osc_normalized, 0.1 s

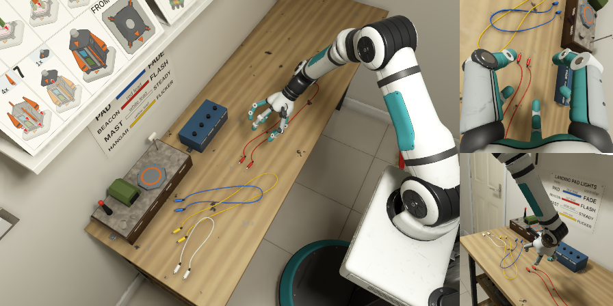R 588 -190 174, 33 57 -75, 82 -57 -8, 99, tips 0 -63 147, 52 -17 147, 32 44 147, -32 44 147, -52 -17 147. Base. Camera 265 502 1190, 31 -44 -84, -85 -52 -4

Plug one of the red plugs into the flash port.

[0.089, 0.010, -0.092, -0.032, 0.068, 0.076, -0.01, 0.000, 0.019, 0.000, -0.020, 0.009, 0.000, -0.012, -0.017, 0.000, 0.012, -0.017, 0.000, 0.020, 0.009, 0.000, 0.000, 0.000, 0.000]
